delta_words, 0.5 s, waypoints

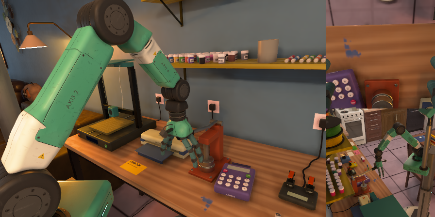R 28 408 663, 1 100 1, -76 0 65, 126, tips 18 -74 147, 18 74 147, -18 74 147, -18 -74 147. Camera 1447, -3 31 95, 100 9 0

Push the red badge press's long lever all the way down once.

R right 7 up 36 away 9 tipaway 0
